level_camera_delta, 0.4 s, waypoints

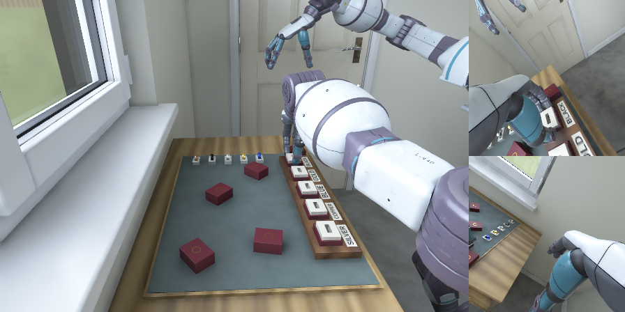R 200 187 1143, 0 100 0, -100 0 -5, 119, tips 21 -14 152, 30 130 154, 6 130 155. L 169 393 811, -2 100 1, 4 1 -100, 45, tips 21 -25 153, 34 -90 155, 9 -91 155. Base. Camera 452, -1 44 90, 100 1 0

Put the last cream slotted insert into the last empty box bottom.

R500500500t500500500i500500500 L500500500500500500503t500502500i500498500m500498500 B500500500
